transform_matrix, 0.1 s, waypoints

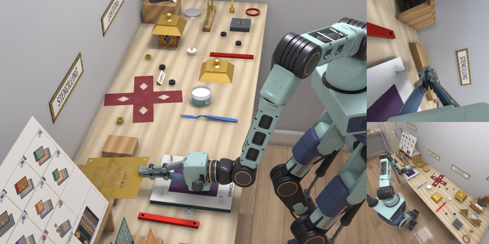R 681 173 61, 93 -33 -15, 14 -5 99, 0. Base. Camera 739 1319 1157, -11 -77 -63, -99 17 -3
matrix: 0.338 0.136 0.931 0.681 0.941 -0.052 -0.334 0.173 0.003 0.989 -0.146 0.061; gripper: 0.000
base: 0.000 0.000 0.000

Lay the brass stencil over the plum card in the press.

matrix: 0.343 0.072 0.936 0.612 0.939 -0.029 -0.342 0.185 0.003 0.997 -0.078 0.067
